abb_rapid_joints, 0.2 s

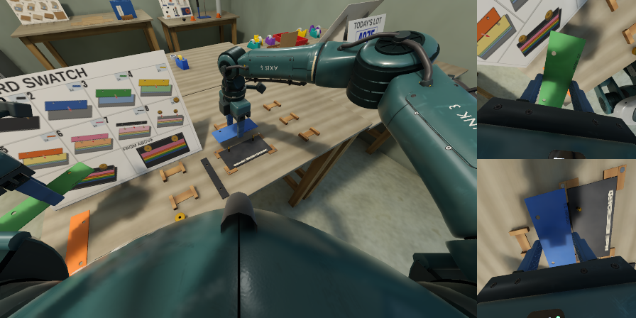R joints 98 2 -108 62 -74 78 -65, 538 13 47, 0 0 -100, -85 -53 0, 59. L joints 128 103 -106 137 100 -110 11, 248 384 132, 0 1 -100, -43 -90 -1, 53. Torso joints 376. Base. Head 0 52. Camera 105 0 417, 62 0 -78, 0 -100 0
T_ROB_R: MoveAbsJ [98.3,2.1,-108.3,61.5,-74.2,78.4,-65.4], vmax, fine, tool0;
T_ROB_R: g_MoveTo 59.1;
T_ROB_L: MoveAbsJ [127.6,103.1,-106.2,137.1,99.7,-110.3,11.3], vmax, fine, tool0;
T_ROB_L: g_MoveTo 53.0;
Set_torso [376.1];
Set_base [0.0,0.0,0.0];
Set_head [0.1,51.5];

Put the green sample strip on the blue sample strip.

T_ROB_R: MoveAbsJ [98.9,3.9,-108.4,65.3,-74.5,77.8,-63.5], vmax, fine, tool0;
T_ROB_R: g_MoveTo 51.0;
T_ROB_L: MoveAbsJ [127.6,103.0,-106.2,137.2,99.7,-110.3,11.4], vmax, fine, tool0;
T_ROB_L: g_MoveTo 44.8;
